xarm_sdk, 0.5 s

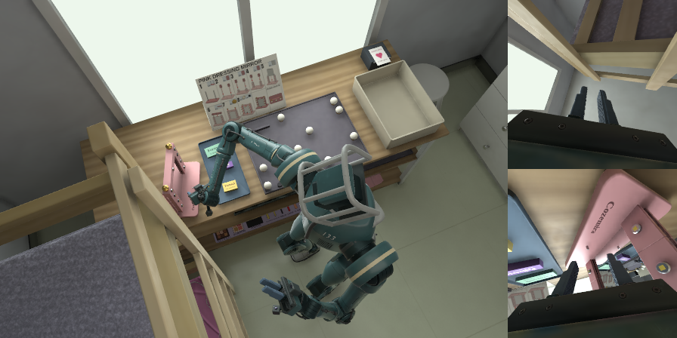R 409 -517 89, 15 -67 -73, 99 7 14, 54. L 395 89 567, 44 -57 69, 24 82 53, 20. Base. Camera 453 247 1800, -18 -37 -91, -84 54 -6
right.set_servo_cartesian([409.2, -516.7, 88.7, 169.0, 41.9, 86.8])
right.set_gripper_position(414)
left.set_servo_cartesian([395.2, 89.3, 567.0, 37.5, 30.0, 4.6])
left.set_gripper_position(157)
base.move(0.0, 0.0, 0.0)

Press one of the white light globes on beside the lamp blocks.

right.set_servo_cartesian([405.9, -524.6, 78.6, 180.1, 44.8, 104.3])
